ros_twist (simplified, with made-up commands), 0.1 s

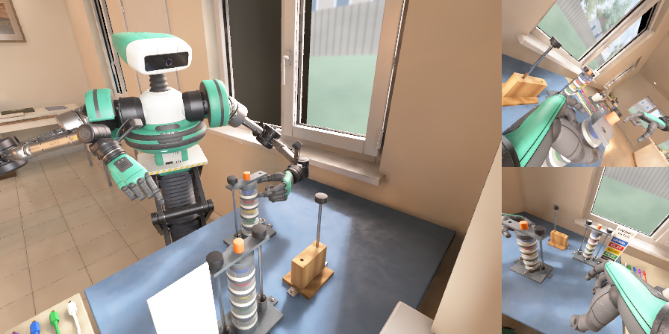R 416 -87 234, -10 31 -94, 94 34 1, 49, tips 15 3 124, 15 90 125, 6 44 75, -10 40 66, -22 39 59. L 442 220 193, -17 -98 -6, -99 17 2, 49, tips 15 -3 125, 15 -90 125, 7 -44 74, -10 -41 66, -21 -39 59. Base. Camera 1095 -56 583, -85 33 -41, 38 92 -5

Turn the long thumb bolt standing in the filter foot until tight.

right_twist: {linear: {x: 0.000, y: 0.000, z: 0.000}, angular: {x: 0.00, y: 0.00, z: 0.00}}
right_gripper: {position: 0.049}
right_thumb: {thumb_x: 0.000, thumb_y: 0.000, thumb_z: 0.000}
right_index: {index_x: 0.000, index_y: 0.000, index_z: 0.000}
right_middle: {middle_x: 0.000, middle_y: 0.000, middle_z: 0.000}
right_ring: {ring_x: 0.000, ring_y: 0.000, ring_z: 0.000}
right_little: {little_x: 0.000, little_y: 0.000, little_z: 0.000}
left_twist: {linear: {x: -0.004, y: -0.057, z: -0.001}, angular: {x: 0.00, y: 0.00, z: 0.00}}
left_gripper: {position: 0.048}
left_thumb: {thumb_x: 0.000, thumb_y: 0.000, thumb_z: 0.000}
left_index: {index_x: 0.000, index_y: 0.000, index_z: 0.000}
left_middle: {middle_x: 0.000, middle_y: 0.000, middle_z: 0.000}
left_ring: {ring_x: 0.000, ring_y: 0.000, ring_z: 0.000}
left_little: {little_x: 0.000, little_y: 0.000, little_z: 0.000}
cmd_vel: {linear: {x: 0.000, y: 0.000}, angular: {z: 0.00}}
